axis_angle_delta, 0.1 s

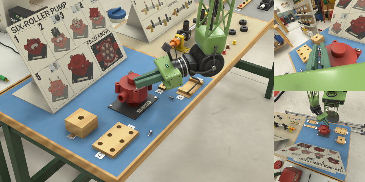R 740 111 115, 61 77 -21, 79 -62 2, 9. Camera 178 902 795, 46 -66 -59, -82 -58 1

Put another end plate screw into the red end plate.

position: 0.1 0.1 -0.2; rotation: 0.95 -0.19 -0.27 1.9; gripper: 0.7
